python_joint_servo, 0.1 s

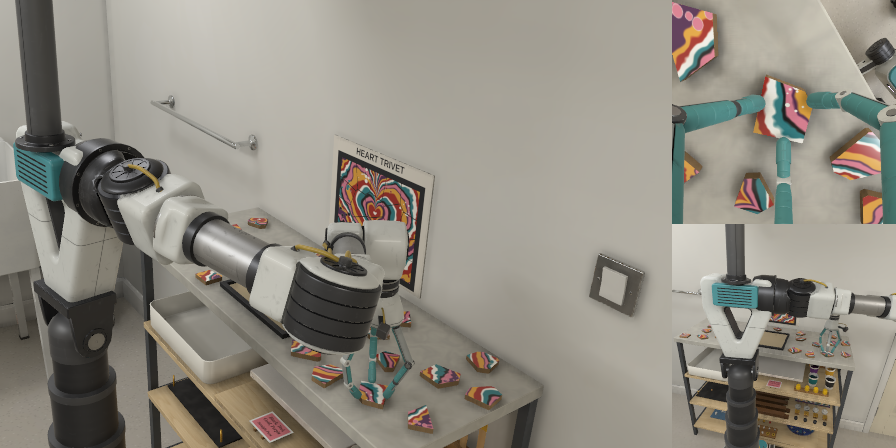R joints 110 92 -126 136 77 -79 -60, 358 -418 21, 0 0 -100, -25 97 0, 46, tips 0 -27 200, 27 16 201, -26 14 200. Torso joints 395. Base. Camera -496 -1087 792, 68 63 -38, 69 -72 6
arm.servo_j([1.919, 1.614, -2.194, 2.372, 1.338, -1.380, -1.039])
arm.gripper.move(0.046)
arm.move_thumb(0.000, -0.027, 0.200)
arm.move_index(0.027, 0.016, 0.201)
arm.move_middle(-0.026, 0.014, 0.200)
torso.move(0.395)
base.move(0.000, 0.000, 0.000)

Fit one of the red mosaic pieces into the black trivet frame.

arm.servo_j([1.917, 1.613, -2.197, 2.369, 1.337, -1.376, -1.040])
arm.gripper.move(0.028)
arm.move_thumb(0.000, -0.024, 0.198)
arm.move_index(0.018, 0.011, 0.198)
arm.move_middle(-0.019, 0.010, 0.198)
